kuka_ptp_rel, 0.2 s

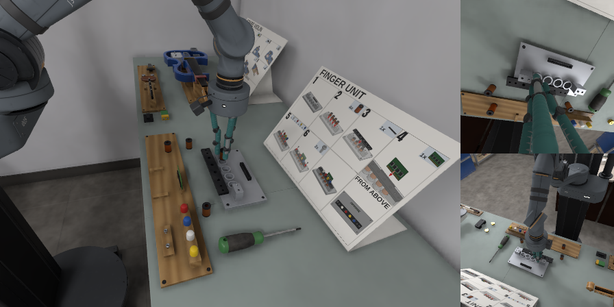R joints 31 -39 45 98 -11 43 -64, 587 -30 62, -1 0 -100, 87 -49 0, 20. Torso joints 820. Base. Camera 405 -547 493, 29 73 -62, 95 -30 8

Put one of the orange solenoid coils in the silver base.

PTP_REL {A1 -0.05, A2 -0.08, A3 0.24, A4 0.09, A5 0.08, A6 -0.37, A7 0.25}
GRIP(11.6)
